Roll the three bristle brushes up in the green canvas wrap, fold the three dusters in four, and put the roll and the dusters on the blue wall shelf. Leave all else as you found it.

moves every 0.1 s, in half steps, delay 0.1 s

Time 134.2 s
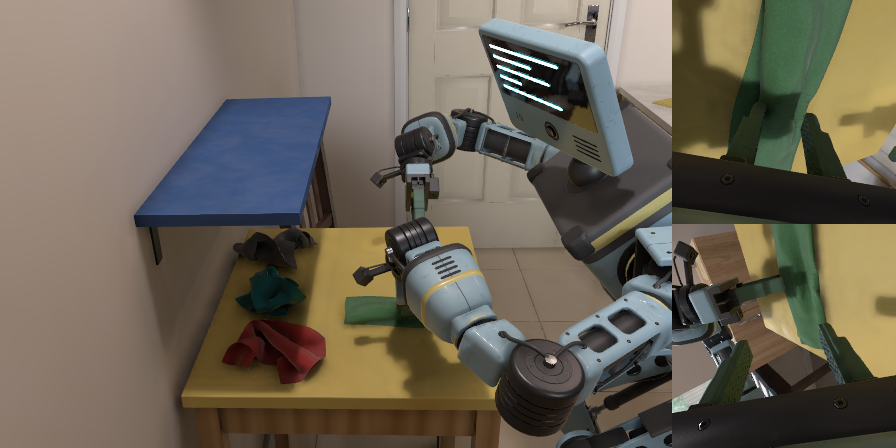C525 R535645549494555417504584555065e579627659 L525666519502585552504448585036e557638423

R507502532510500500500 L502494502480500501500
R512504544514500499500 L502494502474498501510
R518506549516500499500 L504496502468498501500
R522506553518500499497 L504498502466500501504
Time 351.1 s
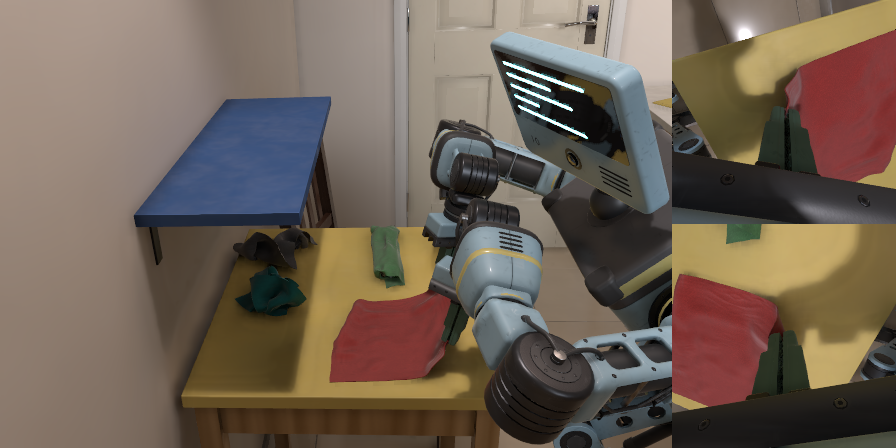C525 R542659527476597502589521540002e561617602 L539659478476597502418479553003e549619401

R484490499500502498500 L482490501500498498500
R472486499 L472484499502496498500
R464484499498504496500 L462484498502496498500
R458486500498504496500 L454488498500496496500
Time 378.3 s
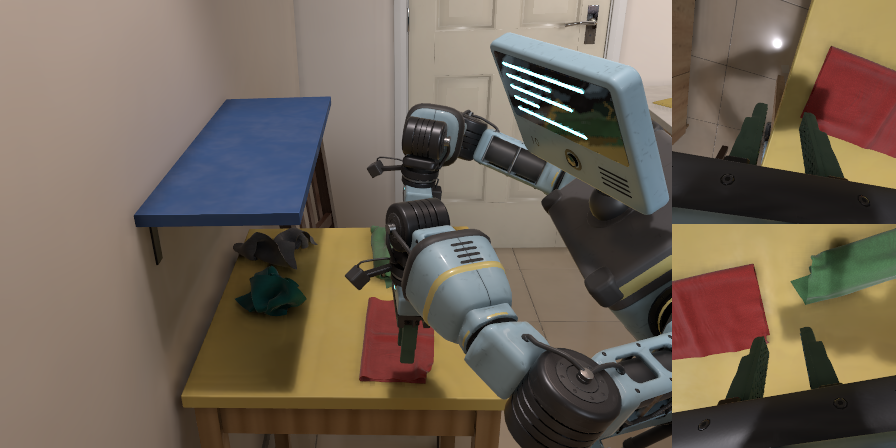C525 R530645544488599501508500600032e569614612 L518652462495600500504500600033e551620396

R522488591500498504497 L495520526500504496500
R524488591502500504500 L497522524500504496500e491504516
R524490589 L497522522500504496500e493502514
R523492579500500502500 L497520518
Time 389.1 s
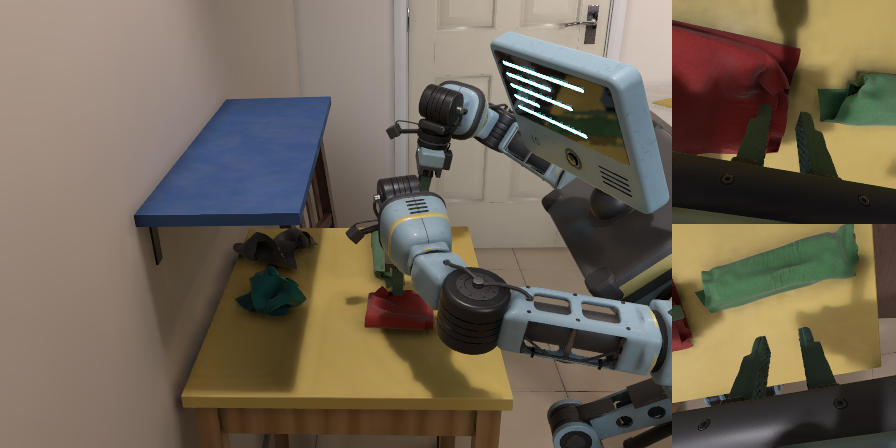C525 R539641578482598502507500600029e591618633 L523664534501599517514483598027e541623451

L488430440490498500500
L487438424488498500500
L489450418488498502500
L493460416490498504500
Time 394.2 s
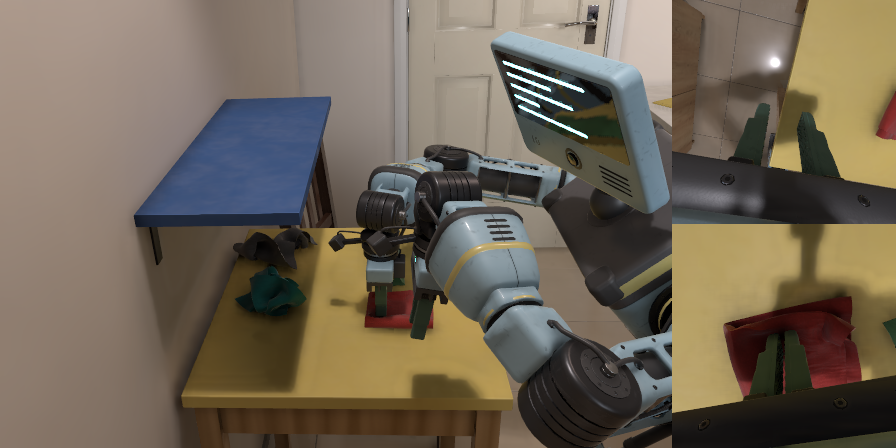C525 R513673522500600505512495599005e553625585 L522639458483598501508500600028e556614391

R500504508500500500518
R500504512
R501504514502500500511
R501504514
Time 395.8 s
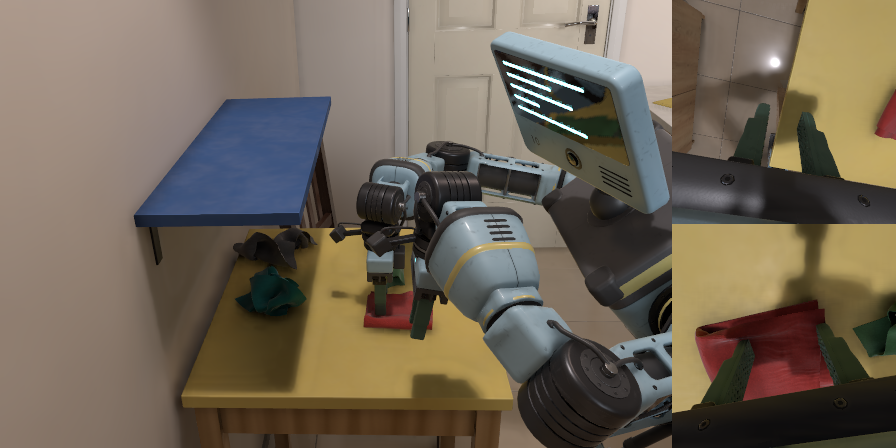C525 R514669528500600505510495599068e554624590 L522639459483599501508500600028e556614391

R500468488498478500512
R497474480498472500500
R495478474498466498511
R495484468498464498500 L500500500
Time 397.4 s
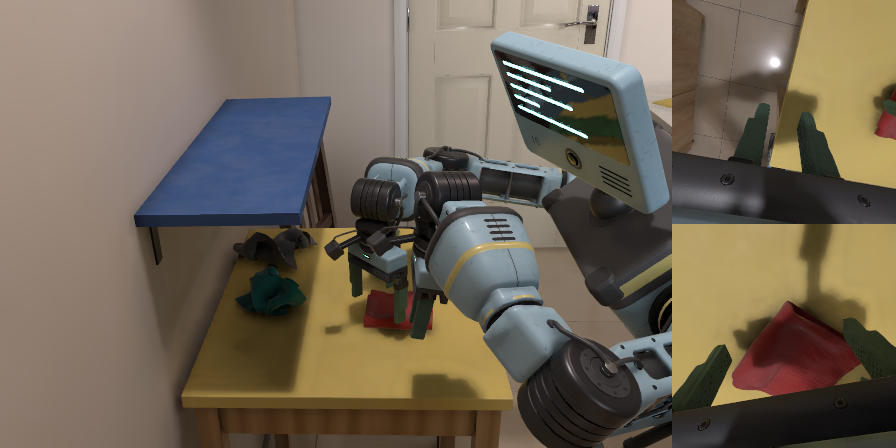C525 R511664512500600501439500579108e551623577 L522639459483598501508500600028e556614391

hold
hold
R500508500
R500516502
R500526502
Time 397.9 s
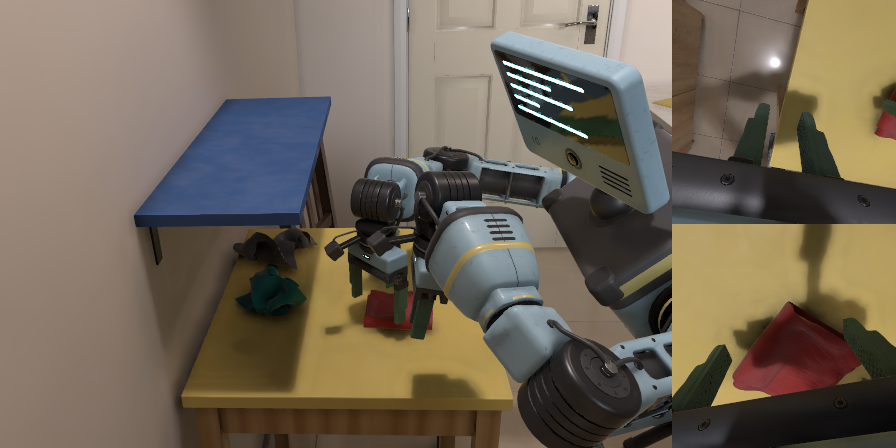C525 R511665512500600501439500579108e551623576 L522639459483598501508500600028e556614391

R500530502
R504534504
R508534508
R520522509
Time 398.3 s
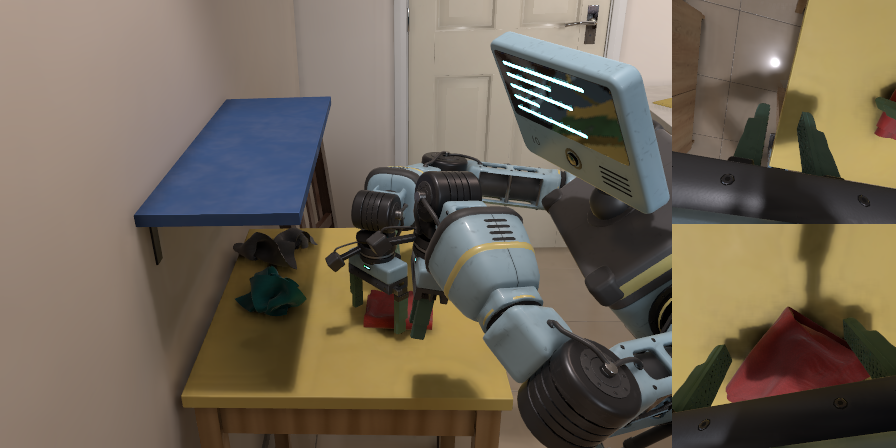C525 R512671513500600501439500579108e551627578 L522639458483598501508500600028e556614391

R532508507
R542500504
R546500504500500500500e507492524
R548500504
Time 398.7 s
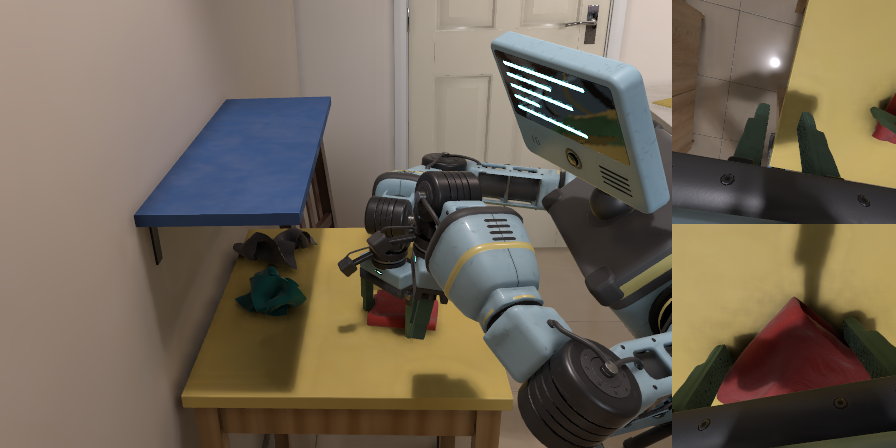C525 R519674514500600501439499579108e552628584 L522639459483598501508500600028e556614391

R546500504
R544500504
R544500504
R544500504
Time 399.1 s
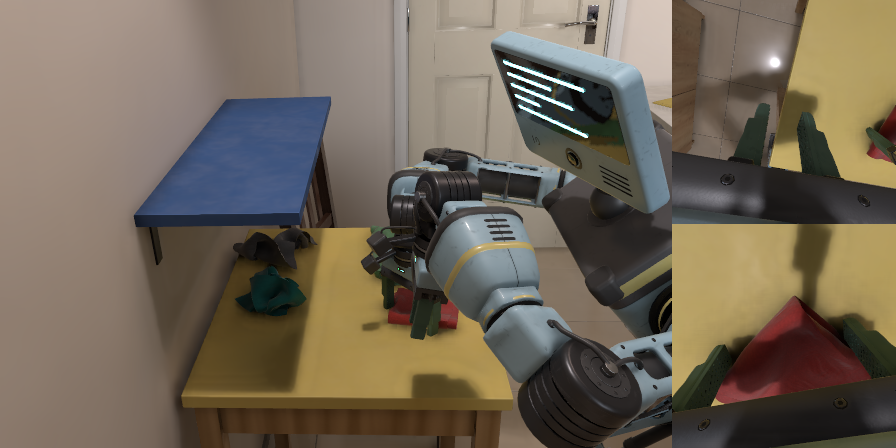C525 R529674515500600501439499579108e553627588 L522639459483598501508500600028e556614391

R540500506
R536502511
R533502517
R527500523
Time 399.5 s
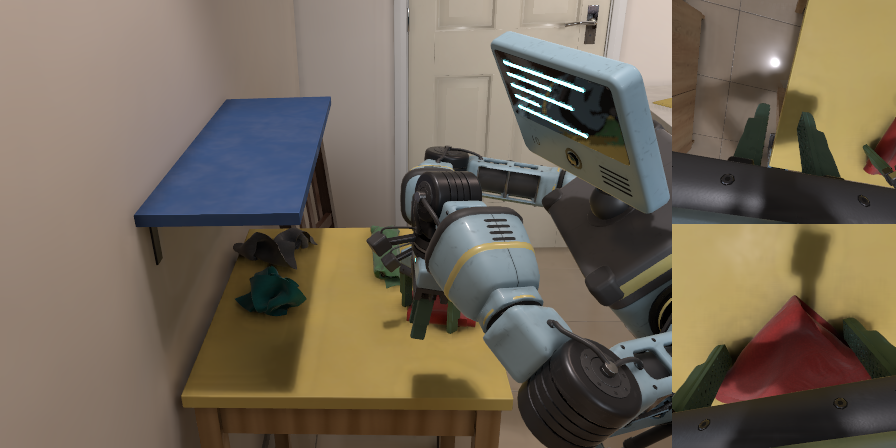C525 R537674517500600501439499579108e555628592 L522639458483598501508500600028e556614391

R521500525
R513500522
R509500514
R504502508
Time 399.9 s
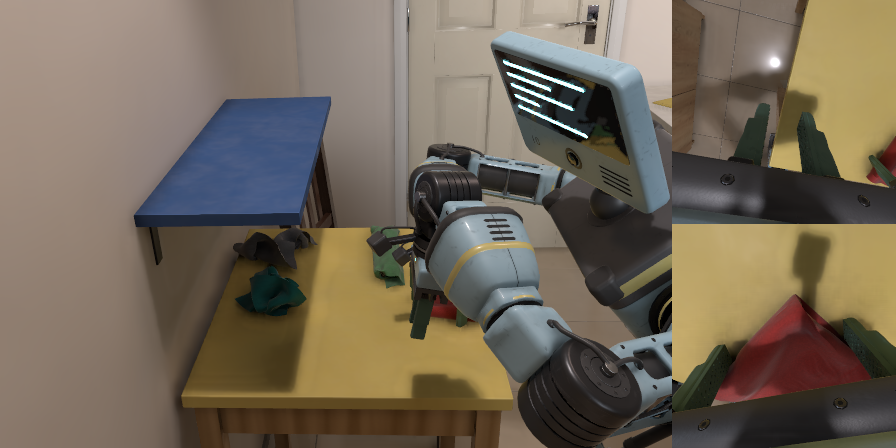C525 R541674522500600501439499579108e557628597 L522639459483598501508500600028e556614391

hold
R500500500
hold
R500500500
R500500508
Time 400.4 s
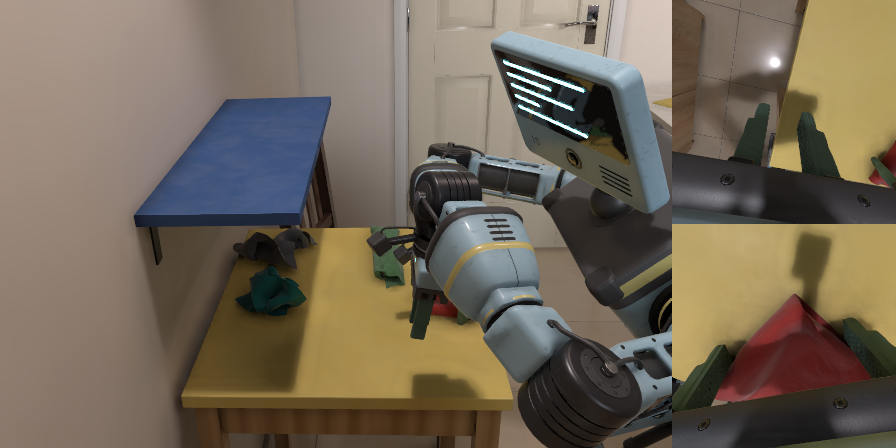C525 R542674522500600501439499579108e557628597 L522639458483598501508500600028e556614391

R503500518
R505500530
R506500540
R506500546
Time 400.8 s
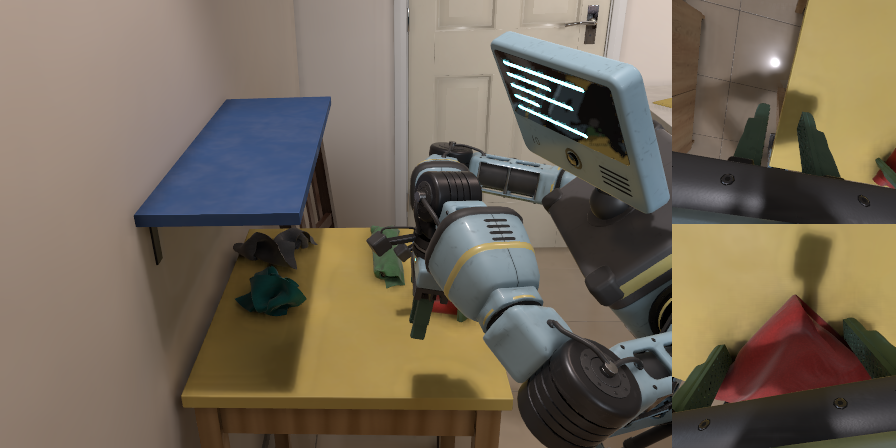C525 R543673527500600501439500579108e559629602 L522639459483598501508500600028e556614391

R506500550e528496545
R504500552
R504500552
R504500552
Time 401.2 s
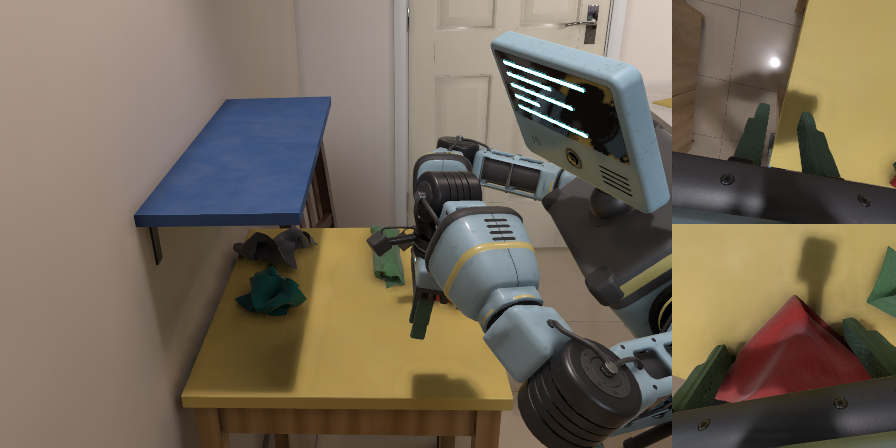C525 R544673536500600500439500579108e564628610 L522639459483598501508500600028e556614391

R502500554
R502500554
R504500552
R504500552
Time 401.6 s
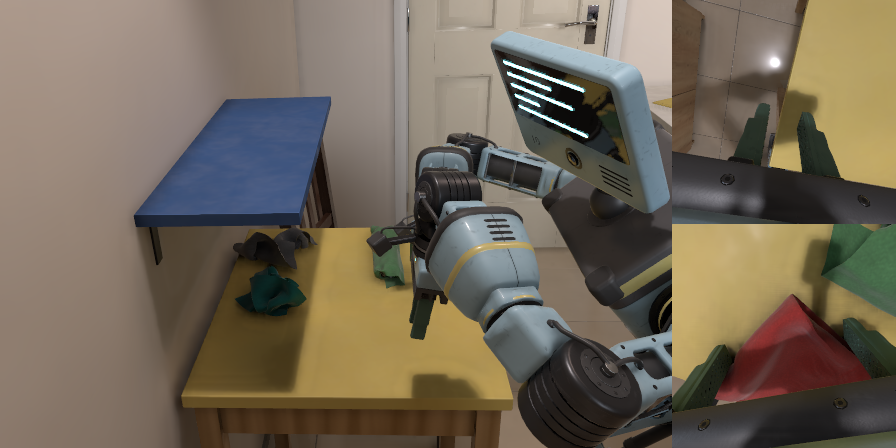C525 R544673549500600500439500579108e573630621 L522639459483598501508500600028e556614391

R504500552
R504500552e539498534
R502500552e541496534
R502500552
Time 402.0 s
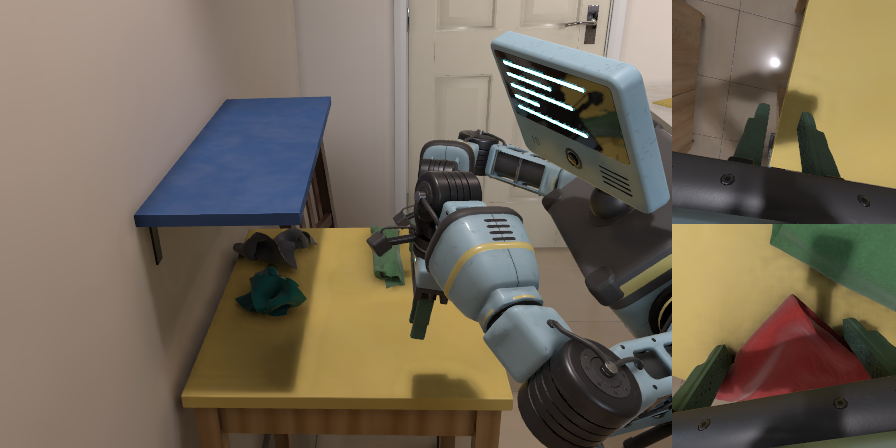C525 R545673559500600500439500579108e579631626 L522639459483598501508500600028e556614391

R502500554
R502500554
R502500552
R502500552
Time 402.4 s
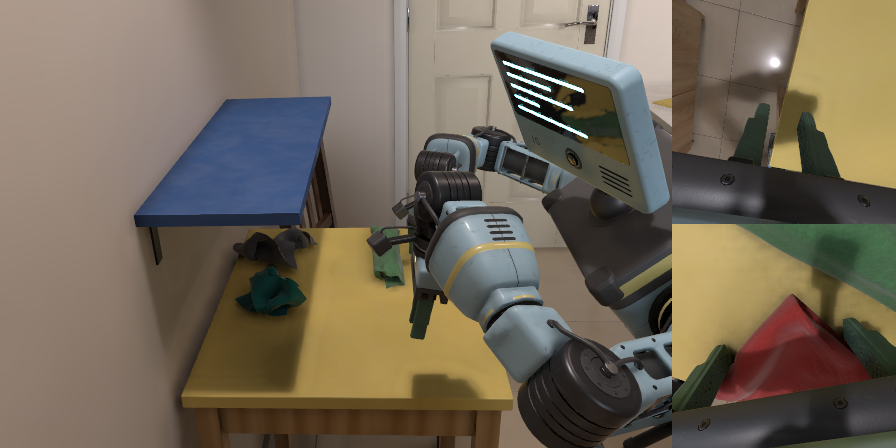C525 R546673570501600500439500579108e588631633 L522639459483598501508500600028e556614391

R502500552
R500500546
R500500538502500502500
R501500528
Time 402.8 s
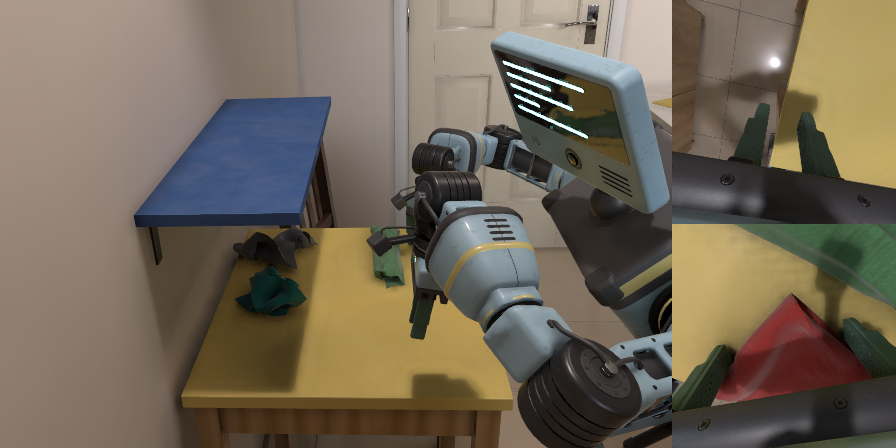C525 R546673581501600500439501579108e596632637 L522639459483598501508500600028e556614391

R501500520500500500500
hold
hold
hold
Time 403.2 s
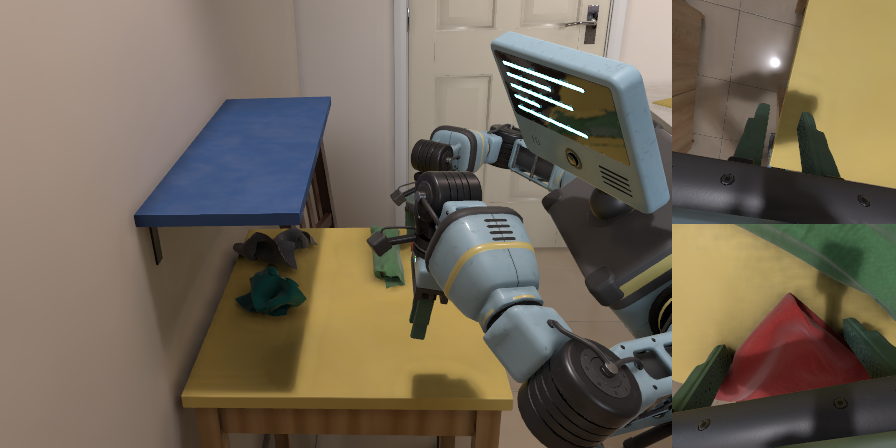C525 R546673585500600500439500579108e600633639 L522639459483598501508500600028e556614391

R494486494
R490468490500504502500
R488446488500510504500e484472491
R487432486500518506500
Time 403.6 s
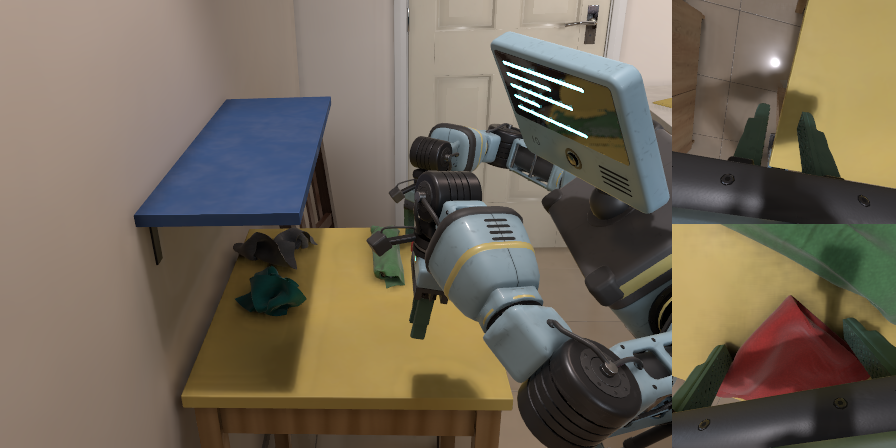C525 R545670584499600500440500580108e598632638 L522639459483598501508500600028e556614391

R479434479498524510500
R465444467497528514496
R448452452497530516500
R436458441497530516495
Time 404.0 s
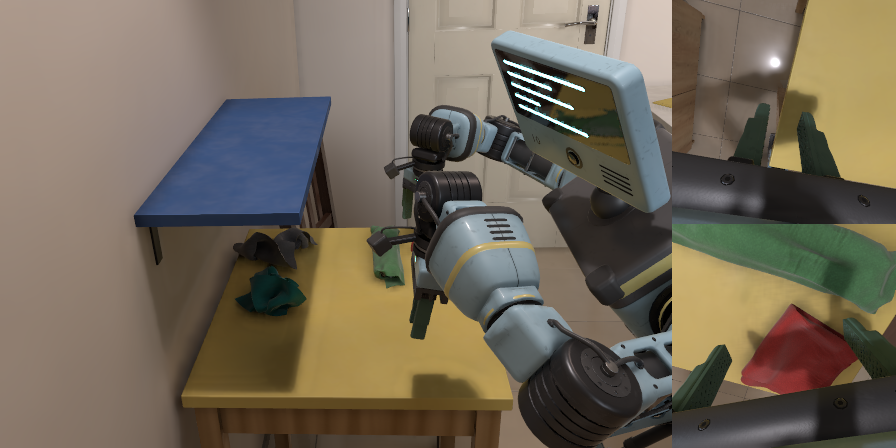C525 R539655578491600500457496590104e589624633 L522639459483598501508500600028e556614391

R425468431497530518500
R421474427497530518497
R425486429495528518500e442478444
R427494433495528518496
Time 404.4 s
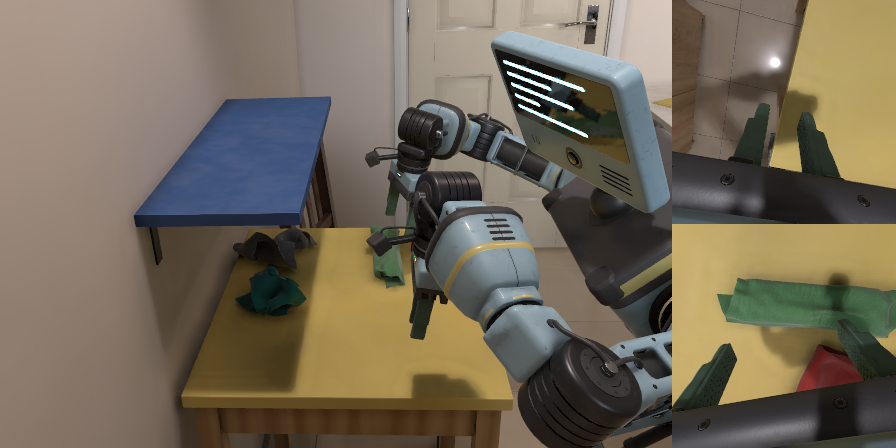C525 R523649564478598502478494597098e575620621 L522639459483598501508500600028e556614391

R429498435493526520500
R429500435493524520500
R438500442493522516500
R448500452493518514496
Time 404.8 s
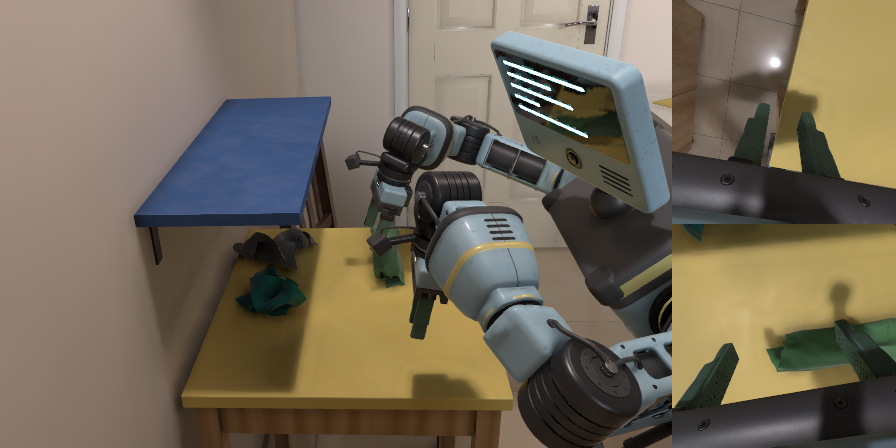C525 R508649550466594503498496600094e566618609 L522639459483598501508500600028e556614391

R461502466494514510500
R473502475496508508500
R487500486498504504500
hold
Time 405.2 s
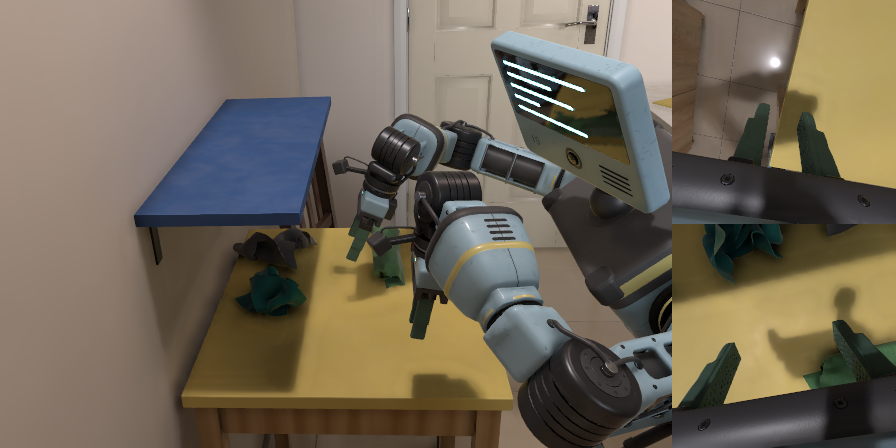C525 R500649543460592503507500600090e562618604 L522639459483598501508500600028e556614391

R500500502
hold
R498502498500500502495
R492502488500500504500
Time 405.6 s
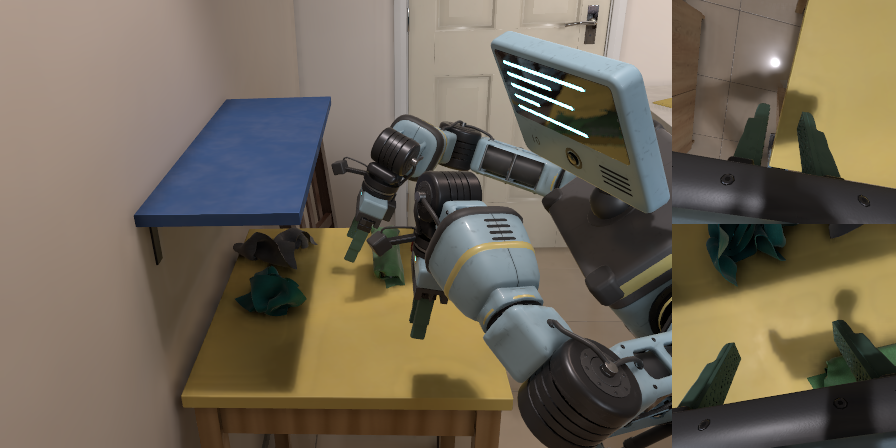C525 R500649543459591503508500600090e562618604 L522639459483598501508500600028e556614391

R483504477502500508493
R471510465503500514500
R462516459501500518493
R456522458501500522500
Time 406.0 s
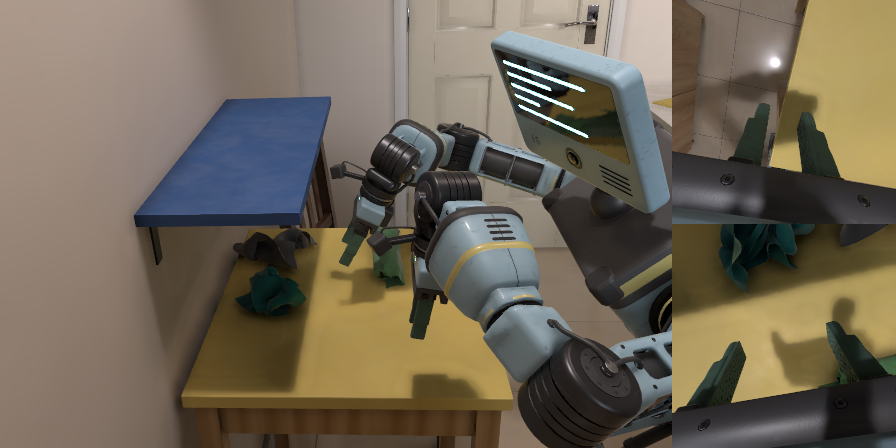C525 R495650537452588504508500600072e559619599 L522639458483598501508500600028e556614391

R450526460501500524493
R449532466501500522500
R449540474501500518493
R449546482501500516500
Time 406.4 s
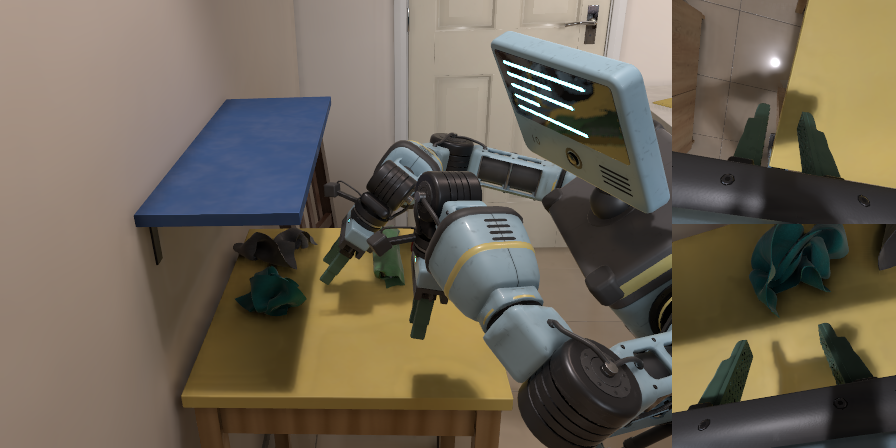C525 R485656529439579505508500600058e555624592 L522639458483598501508500600028e556614391

R451550488501500514493
R458546496
R464540501500500504495
R474530503
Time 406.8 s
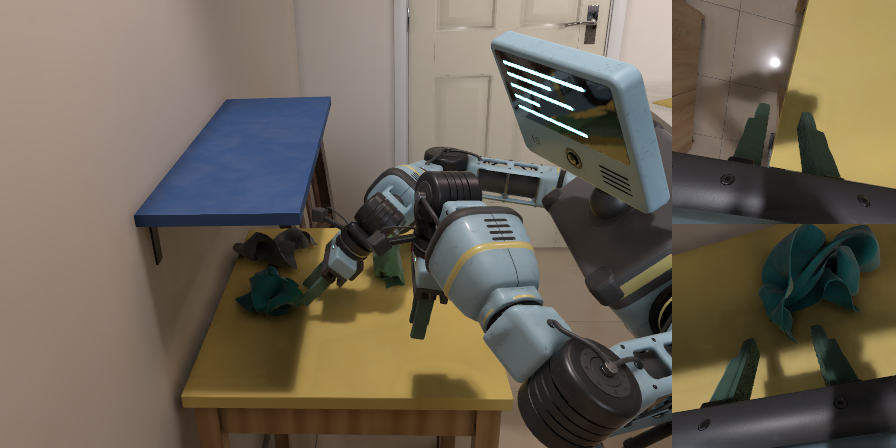C525 R475666527433574505508500600046e553630589 L522639459483598501508500600028e556614391

R484520501
R492508500
hold
hold
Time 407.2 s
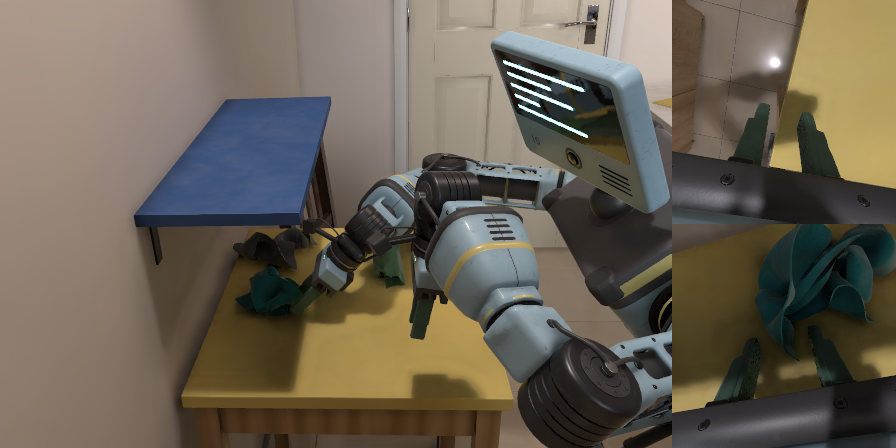C525 R472670528433574505508500600046e553631588 L522639459483598501508500600028e556614391

R500500500500500500493
hold
R500500500500500500493
hold
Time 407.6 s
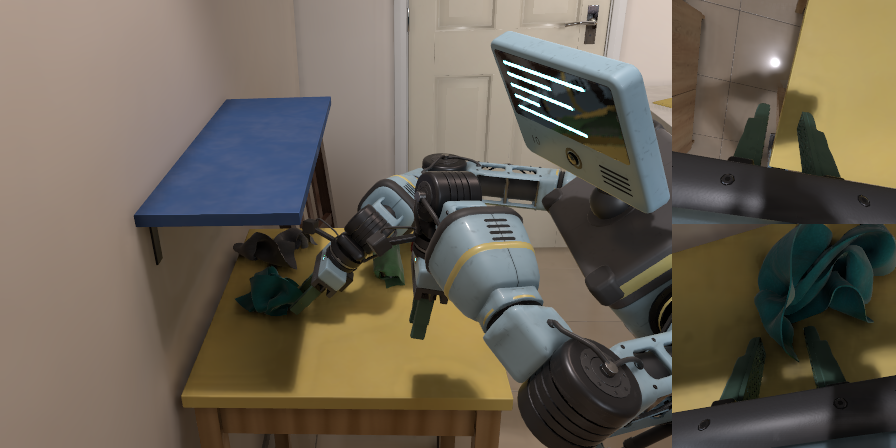C525 R472670528433574505508500600033e553631588 L522639459483598501508500600028e556614391

R500500500500500500493
hold
R500500500500500500493
hold
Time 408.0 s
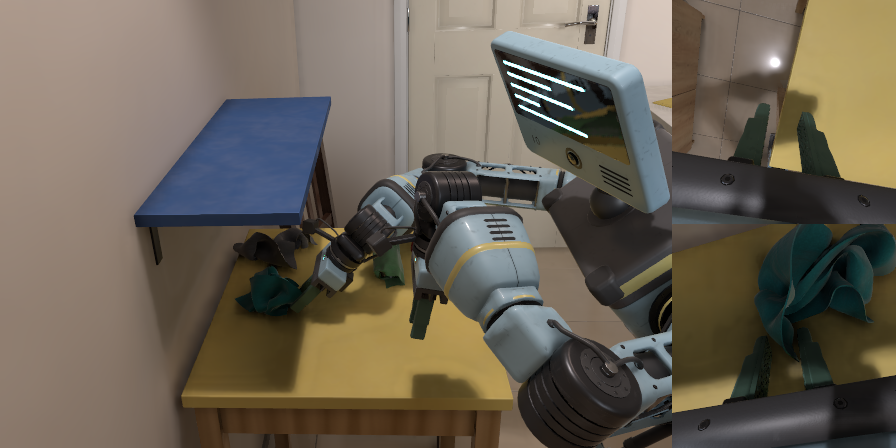C525 R472670528433574505508500600019e553631588 L522639459483598501508500600028e556614391

R500500500500500500493
hold
R500500500500500500496
hold
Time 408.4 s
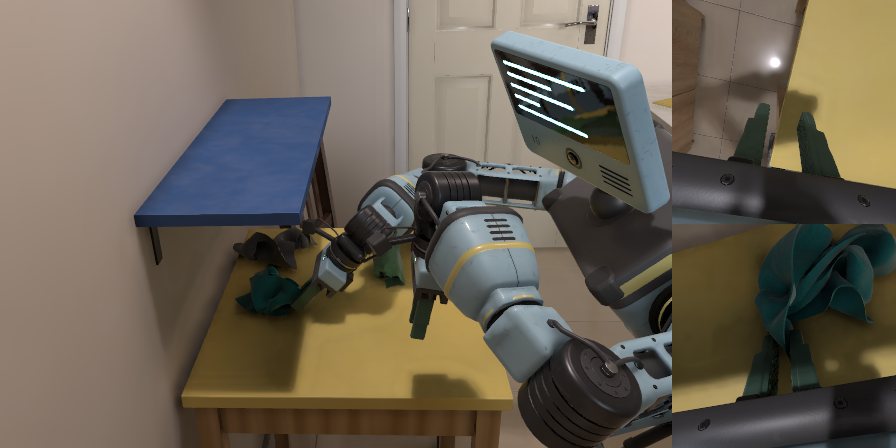C525 R472670528433574505508500600006e553631588 L522639459483598501508500600028e556614391

R500500500500500500497
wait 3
R500500500500500500497
hold
Re498522498
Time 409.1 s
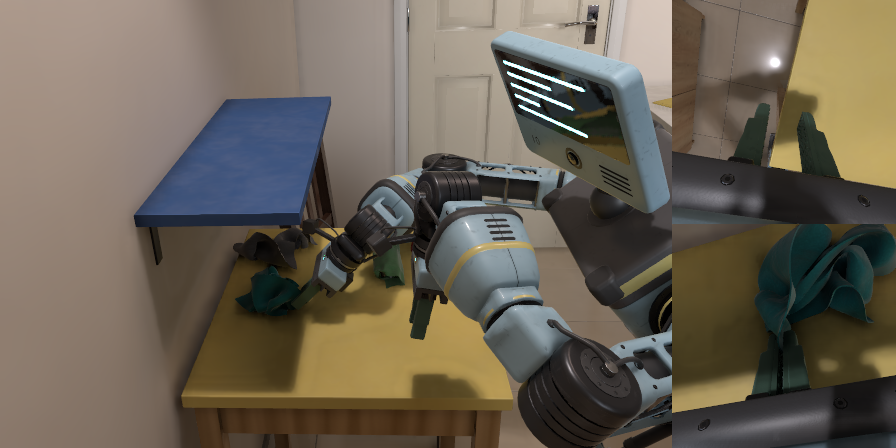C525 R472670528433574505508500600002e553631588 L522639459483598501508500600028e556614391

R500500500500500500504e498540498
R500502502e498544496
Re500540494
R508496500e502530498
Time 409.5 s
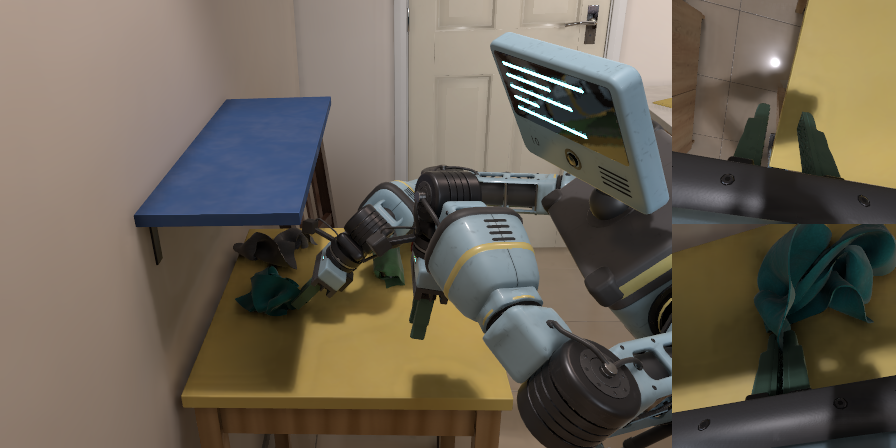C525 R472670528433574505508500600002e553640587 L522639459483598501508500600028e556614391

R520488499e502510506
R534476497e502494512
R548464494e502484512
R554452492502498500500
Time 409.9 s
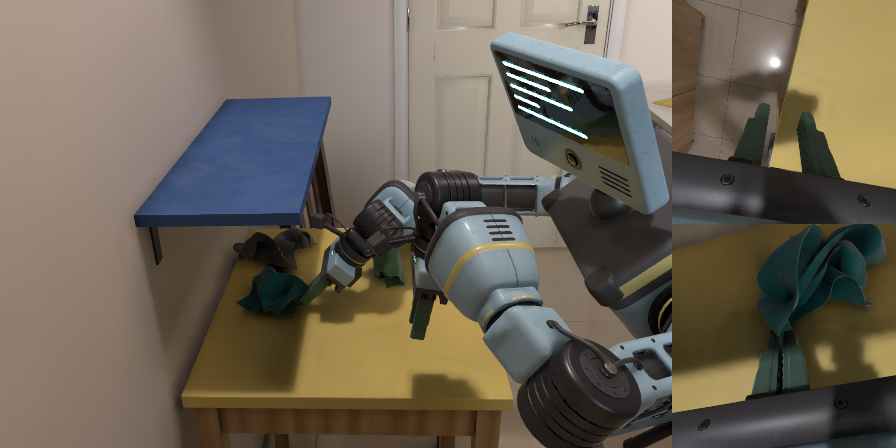C525 R479665527433574505508500600002e553640589 L522639459483598501508500600028e556614391

R556442488502498502500
R553434486504496504500
R549426484506496508500
R545422482506496508500
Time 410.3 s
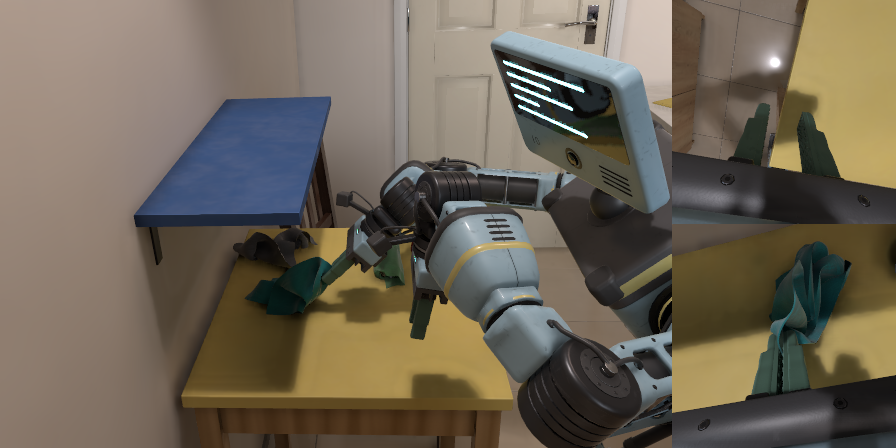C525 R489654525431572505505498600002e554635591 L522639459483599501508500600028e556614391

R541418480506494508500
R535416481506494510500
R529416483508494512500
R523414485509494514500
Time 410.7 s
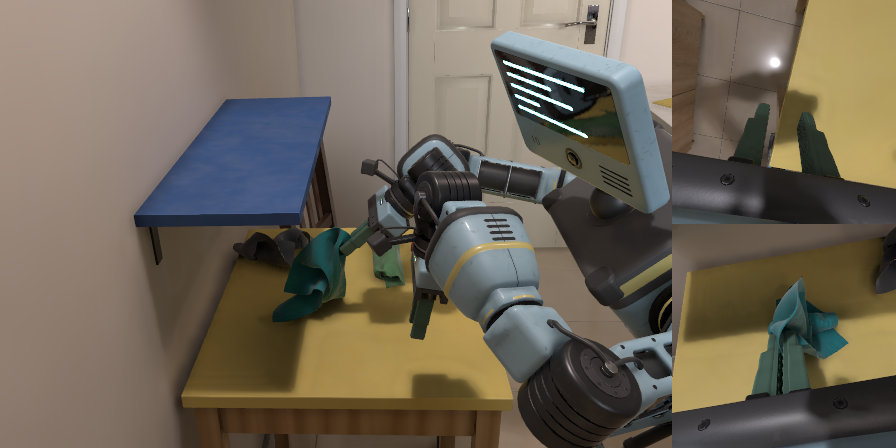C525 R497636521426566506502493600002e554625589 L522639459483598501508500600028e556614391

R521412485509494514500
R519410485511494514500e503454482
R518410487511492514500
R514410489511494516500
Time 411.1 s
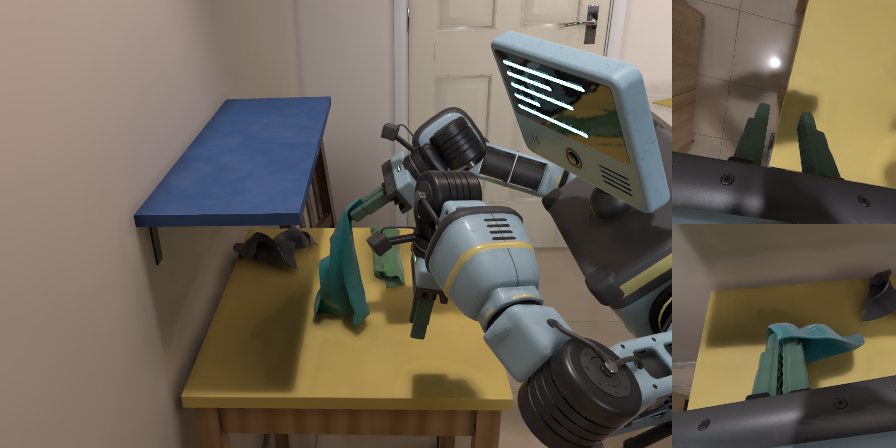C525 R502614517418557506497485599002e555612585 L522639458483598501508500600028e556614391

R512408490511494516500
R510412490509496516500
R506424494507496514500
R504442496504496512500
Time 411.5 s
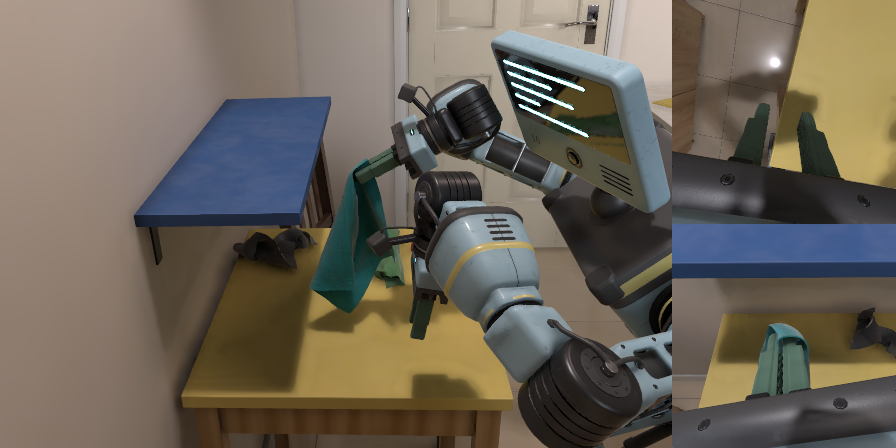C525 R504598515413548507496479598002e558603582 L522639458483598501508500600028e556614391

R502458498504498508500
R502474498e510480498
R500490498502500502500e508486502
hold
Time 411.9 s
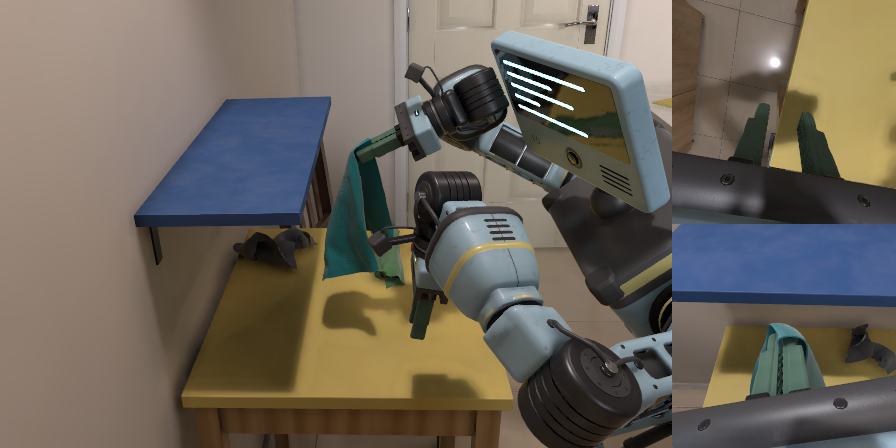C525 R504590515410544507496476597002e560597581 L522639458483598501508500600028e556614391

hold
R500500500
hold
hold
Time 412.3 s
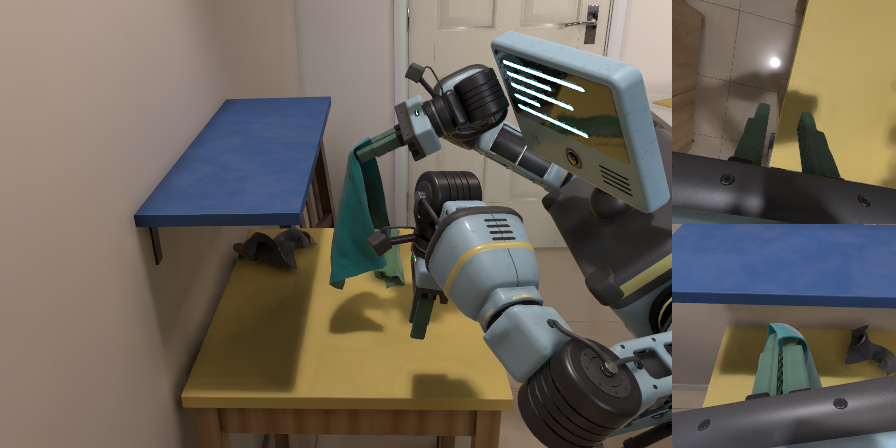C525 R504590515410544507496476597002e561597581 L522639459483598501508500600028e556614391

hold
hold
hold
hold
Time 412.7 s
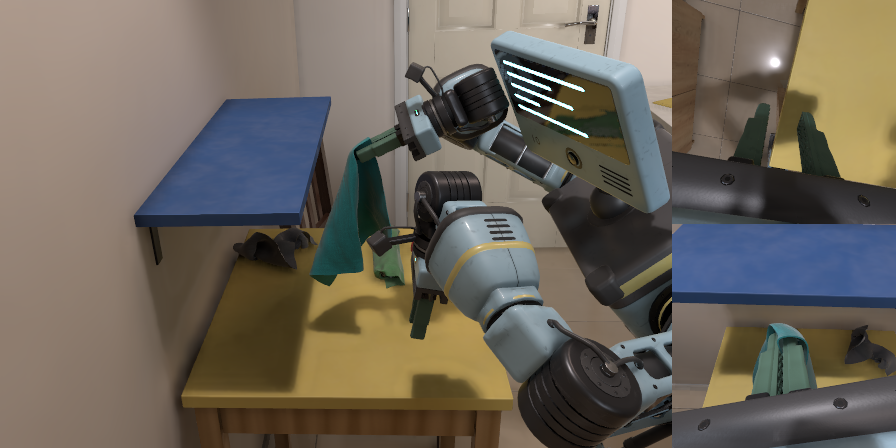C525 R504590515410544507496476597002e561597581 L522639459483598501508500600028e556614391

hold
hold
hold
hold
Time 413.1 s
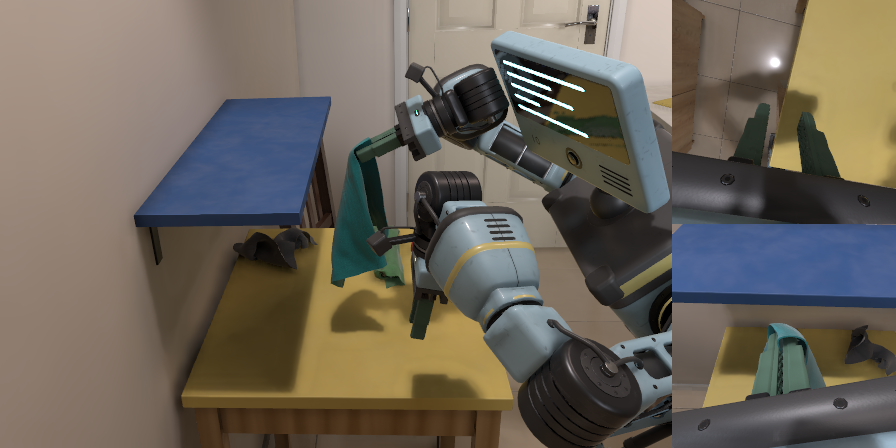C525 R504590515410544507496476597002e561597581 L522639459483598501508500600028e556614391

hold
hold
hold
hold
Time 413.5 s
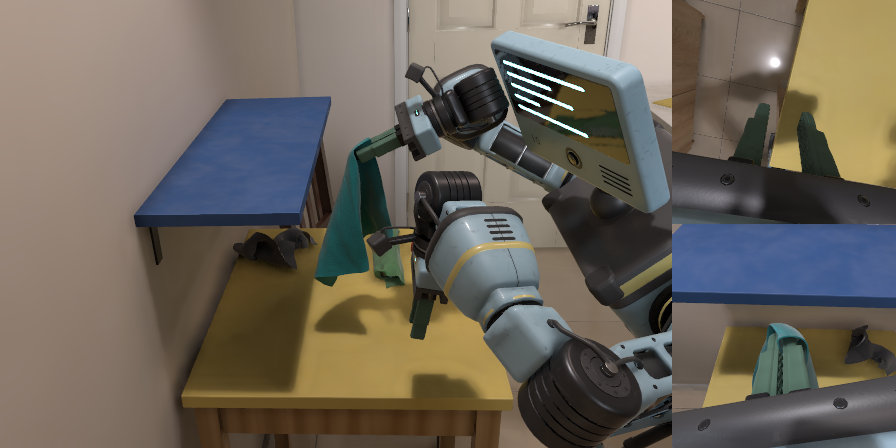C525 R504590515410544507496476597002e561597581 L522639459483598501508500600028e556614391

hold
hold
hold
hold
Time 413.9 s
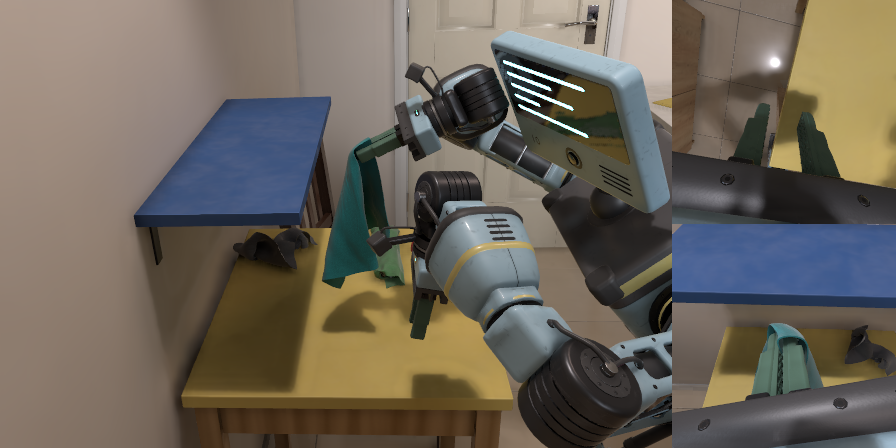C525 R504590515410544507496476597002e561597581 L522639459483598501508500600028e556614391

hold
hold
hold
hold
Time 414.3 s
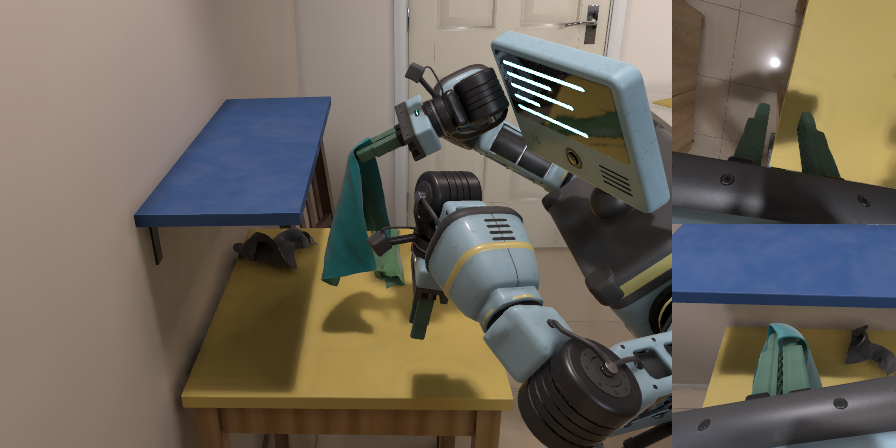C525 R504590515410544507496476597002e561597581 L522639459483598501508500600028e556614391

hold
hold
hold
hold
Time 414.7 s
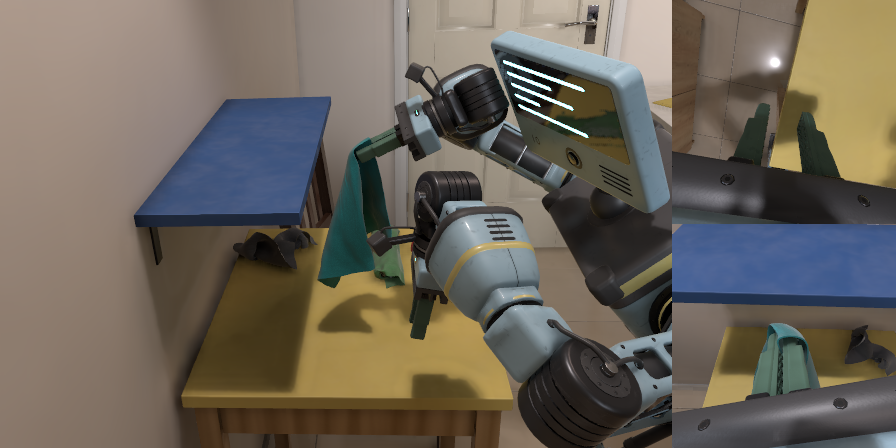C525 R504590515410544507496476597002e561597581 L522639459483598501508500600028e556614391

hold
hold
hold
hold
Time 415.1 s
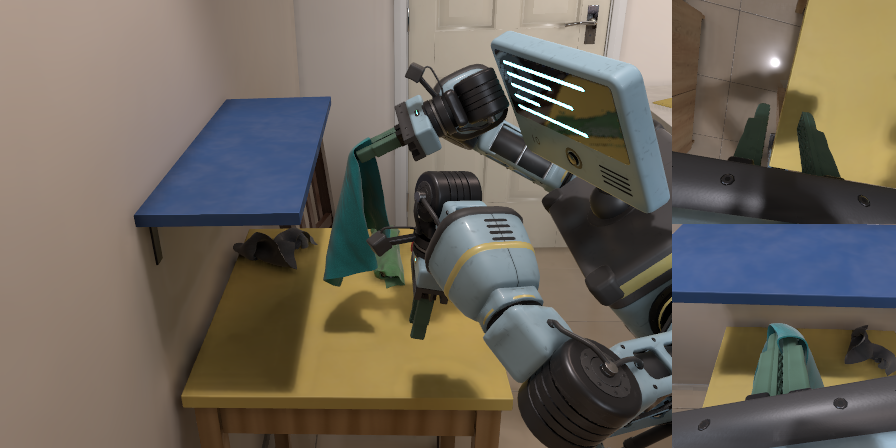C525 R504590515410544507496476597002e561597581 L522639459483598501508500600028e556614391

hold
hold
hold
hold
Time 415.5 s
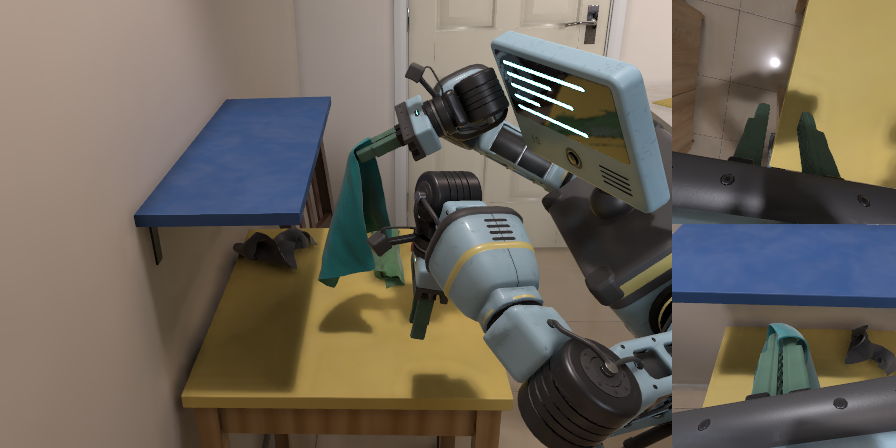C525 R504590515410544507496476597002e561597581 L522639459483598501508500600028e556614391

hold
hold
hold
hold
